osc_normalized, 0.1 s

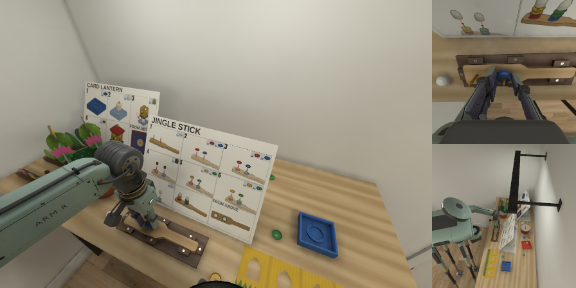R 498 201 52, 0 0 -100, -40 -92 0, 29. Base. Camera 242 0 544, 78 0 -62, 0 -100 0

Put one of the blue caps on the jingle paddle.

[0.000, 0.000, -0.017, 0.000, 0.000, 0.000, 0.67, 0.000, 0.000, 0.000]
